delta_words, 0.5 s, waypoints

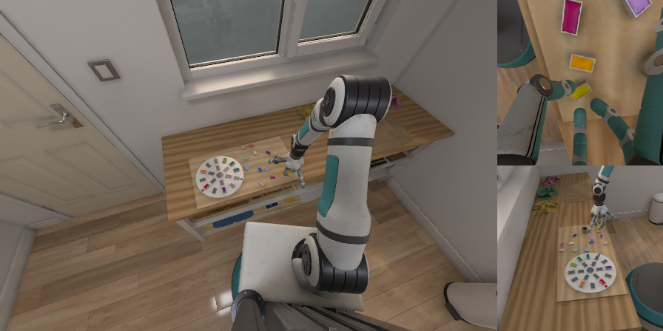R 227 838 499, 0 100 -1, 69 1 72, 29, tips 0 -23 147, 112 -36 130, 13 18 146, -13 18 147, -113 -37 129. Camera 886, 0 84 54, 100 0 0

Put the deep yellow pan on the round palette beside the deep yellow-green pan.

R right 3 down 22 away 2 ccw 1 open 1t500500500i500500500m500500500r500500500l499499499
